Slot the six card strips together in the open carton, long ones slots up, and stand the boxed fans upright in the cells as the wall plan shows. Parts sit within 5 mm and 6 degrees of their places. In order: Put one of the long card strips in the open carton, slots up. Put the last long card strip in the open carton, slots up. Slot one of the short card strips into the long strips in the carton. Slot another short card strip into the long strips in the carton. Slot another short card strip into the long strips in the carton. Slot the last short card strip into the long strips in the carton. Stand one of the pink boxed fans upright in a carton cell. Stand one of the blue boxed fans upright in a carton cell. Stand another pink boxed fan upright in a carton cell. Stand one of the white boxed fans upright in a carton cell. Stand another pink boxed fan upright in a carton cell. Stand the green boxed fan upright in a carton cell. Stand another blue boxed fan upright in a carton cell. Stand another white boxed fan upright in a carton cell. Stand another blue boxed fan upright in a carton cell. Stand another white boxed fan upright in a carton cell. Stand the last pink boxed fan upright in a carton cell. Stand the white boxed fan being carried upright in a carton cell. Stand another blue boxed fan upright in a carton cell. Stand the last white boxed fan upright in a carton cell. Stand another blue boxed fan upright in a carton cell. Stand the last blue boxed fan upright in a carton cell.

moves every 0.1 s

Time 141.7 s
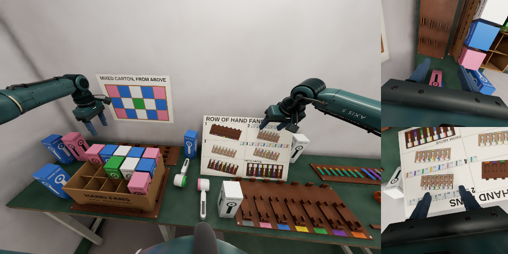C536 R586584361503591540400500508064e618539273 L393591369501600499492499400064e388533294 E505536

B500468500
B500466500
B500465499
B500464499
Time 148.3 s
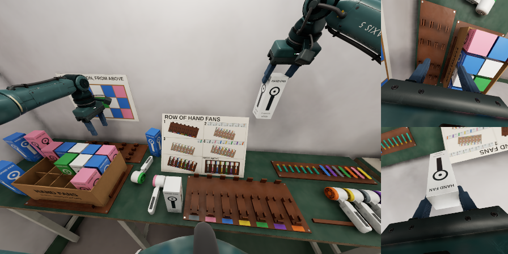C536 R571534365504591541400501508055e603517284 L393591369501600499492499400064e390533294 E505536

R458492467
R458501466
R457507466
R457510467
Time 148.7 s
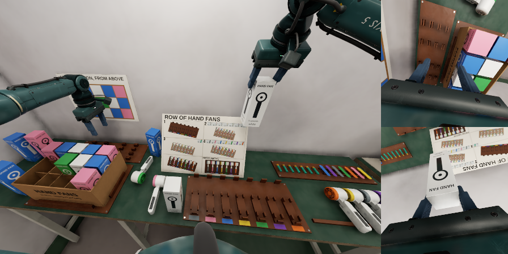C536 R553535350504591541400501508055e604515283 L393591369501600499492499400064e390533294 E505536

R456511468
R455512469
R455512470
R454512472
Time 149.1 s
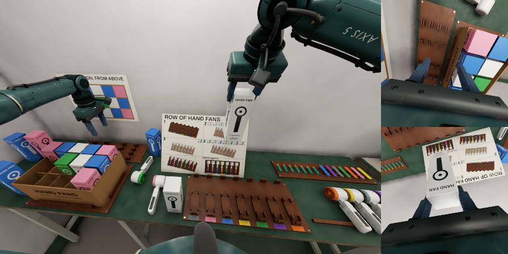C536 R533540336504591541400501508055e598514286 L393591369501600499492499400064e390533294 E505536

R453512474
R453512475e470491513
R452512476e465491513
R451513478e462493513
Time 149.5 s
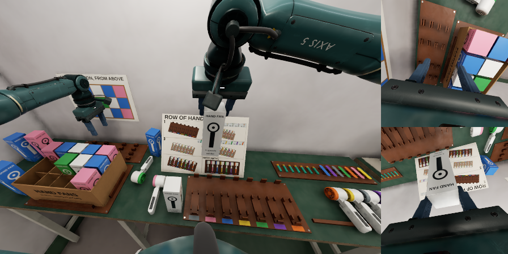C536 R512546325504591541400501508055e585511292 L393591369501600499492499400064e390533294 E505536

R450513481
R449513483
R449513483
R449513484
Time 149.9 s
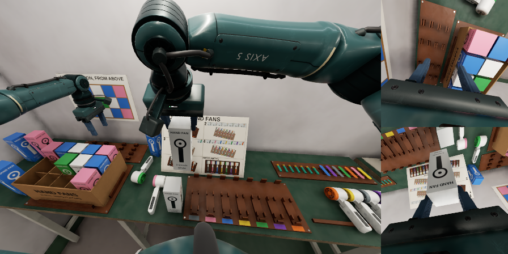C536 R490552318504591541400501509055e565509297 L393591369501600499492499400064e390533294 E505536

R450513484
R455511486
R462509488
R474507492
